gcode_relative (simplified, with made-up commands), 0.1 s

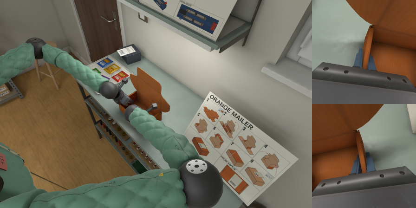R 760 -114 28, 57 -3 -82, -1 -100 3, 14. L 760 96 26, 55 1 -83, -1 -100 -2, 9. Base. Camera 334 -595 948, 43 47 -77, 74 -68 0

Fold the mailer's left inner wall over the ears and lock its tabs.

T1 G91 G1 X0.0 Y0.0 Z0.0 A-0.2 B0.1 C0.0 S35.7
T2 G91 G1 X0.2 Y-0.3 Z2.5 A0.1 B0.0 C-0.2 S35.5
